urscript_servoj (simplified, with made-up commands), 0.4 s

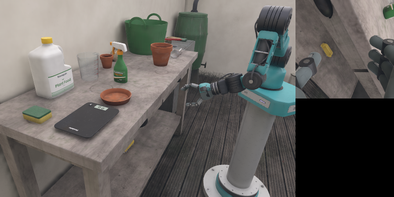R joints -29 54 123 60 -16 104, 544 0 910, 67 -58 -46, 2 -61 79, 61, tips 0 -39 122, 19 37 123, 0 37 123, -19 37 123. Camera 1063 767 1361, -34 -82 -46, -93 36 3
servoj([-0.5079, 0.9372, 2.1414, 1.0471, -0.2802, 1.8093])
rq_move(107)
set_thumb([0.000, -0.039, 0.122])
set_index([0.019, 0.037, 0.123])
set_middle([0.000, 0.037, 0.123])
set_ring([-0.019, 0.037, 0.123])

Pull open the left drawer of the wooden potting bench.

servoj([-0.4926, 1.2914, 1.7104, 1.2215, -0.2733, 1.5621])
rq_move(105)
set_thumb([0.000, -0.040, 0.122])
set_index([0.019, 0.039, 0.123])
set_middle([0.000, 0.039, 0.123])
set_ring([-0.019, 0.039, 0.123])
